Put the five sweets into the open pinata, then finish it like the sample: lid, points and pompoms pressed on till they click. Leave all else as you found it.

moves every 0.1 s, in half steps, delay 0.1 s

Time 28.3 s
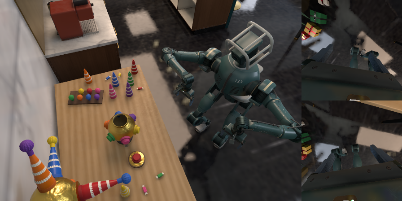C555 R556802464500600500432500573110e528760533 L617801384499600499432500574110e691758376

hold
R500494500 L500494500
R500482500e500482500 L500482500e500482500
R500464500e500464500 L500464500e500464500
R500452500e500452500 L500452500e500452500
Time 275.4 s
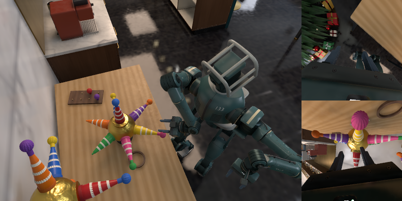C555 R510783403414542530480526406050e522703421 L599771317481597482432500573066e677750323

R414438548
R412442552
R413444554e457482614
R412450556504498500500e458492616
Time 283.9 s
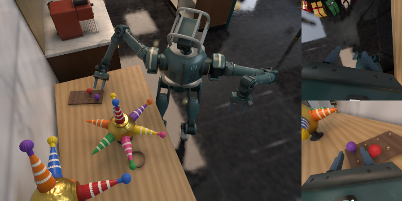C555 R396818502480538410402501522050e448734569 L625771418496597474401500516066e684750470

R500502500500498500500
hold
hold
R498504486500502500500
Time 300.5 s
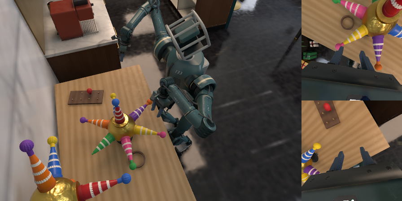C555 R447771539477597488513515598050e505704603 L501765414471591472448510585050e559733371

B506507419
B506507421
B505507425
B505507429
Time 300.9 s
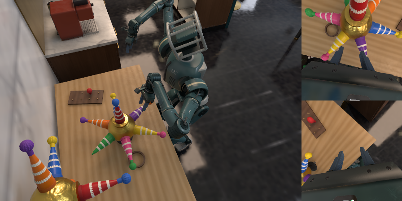C555 R458771561475597494535515592050e530704609 L481765427465591479470510595050e528733371

B505506434
B504506439
B504505444
B503505450
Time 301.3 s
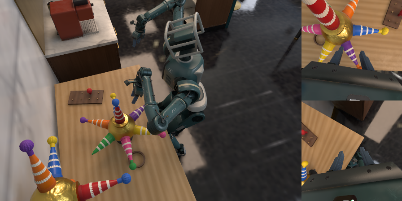C555 R471771576474597499553515584050e551704610 L468765441461591487489510599050e502733377

B503504456
B502503464
B502503470
B502502477
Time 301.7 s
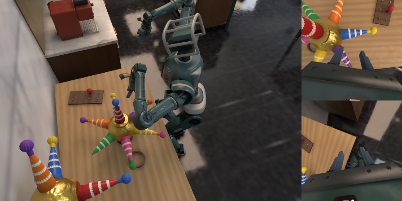C555 R481771585474597502563515576050e565704608 L460765451460591492502510600050e486733383

B501502484
B501501492
hold
hold
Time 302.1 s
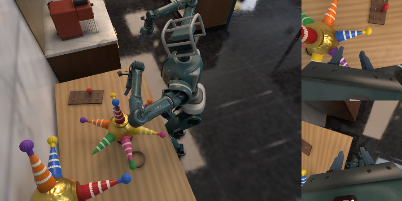C555 R485771588474597504567515573050e570704607 L458765456459591494507510599050e480733386

hold
hold
L495500515497496508500e491482519
L487502536493492516500e482458540
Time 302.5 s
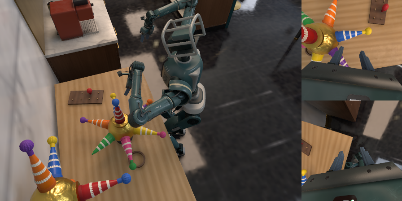C555 R485771588474597504567515573050e570704607 L458765455459591494507510599050e480733386

L475508565490488528500e472430579
L463514583488484540500e467416613
L453522591488482544500e469420639
L446530589492482544500e473442645
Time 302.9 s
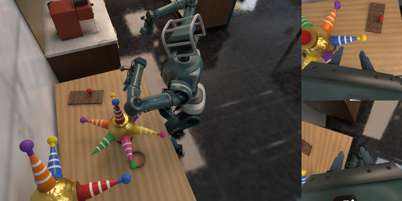C555 R485771588474597504567515573050e570704607 L453766467444582484497516599050e475721401

L439538584496484543500e470480638
L434546577500486541500e468512628
L431554569503490540500e470534612
L429558564506492536500e475546597
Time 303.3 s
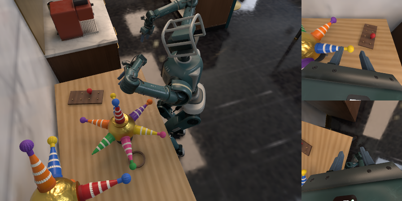C555 R485771588474597504567515573050e570704607 L441774484426561473479517596050e469715430

L426562557509494533500e478554583
L424566551510494530500e480562573
L421570544510496524500e482570557
L421572539509498516500e483578542
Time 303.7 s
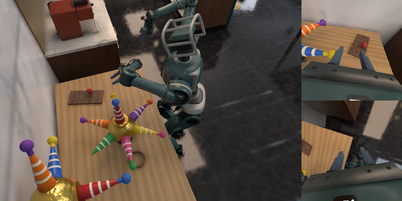C555 R485771588474597504567515573050e570704607 L426786496415543471471506595050e464725448

L419574534506500508500
L419576529
L418576527
L417574524e497586525
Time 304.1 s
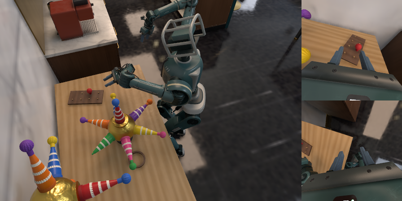C555 R485771588474597504567515573050e570704607 L409801504412537471469500595050e462740456

Re498502501 L420570520e502586521
L428562515e506584515
L447544509e507564512
L467530505
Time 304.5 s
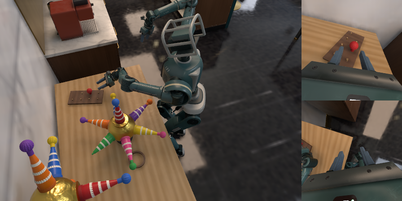C555 R485771588474597504567515573050e570704607 L393814508412537471469500595050e462757462

L484516502
hold
L499502498
hold
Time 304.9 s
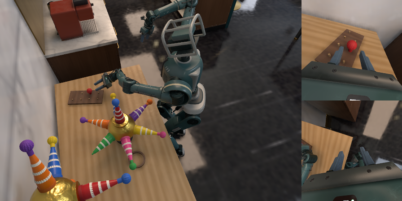C555 R485771588474597504567515573050e570704607 L388818509412537471469500595050e463763463

hold
hold
L486504497
L471508493500502500500e501522493
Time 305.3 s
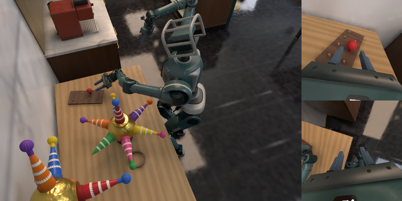C555 R485771588474597504567515573050e570704607 L388818508412538471469500595050e463763463

L456516488
L448520485
L447520487501500502500
L452518489
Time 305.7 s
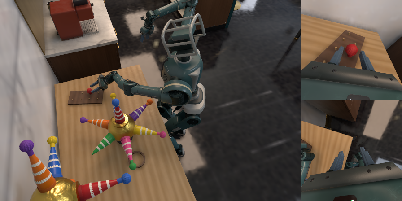C555 R485771588474597504567515573050e570704607 L379822506412538472470500595050e464768464

L466514490
L480508493
L490504498
hold
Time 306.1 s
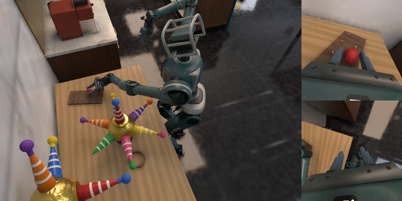C555 R485771588474597504567515573050e570704607 L373824503412537472469500595050e467774468

hold
L500500500500500500480
hold
hold
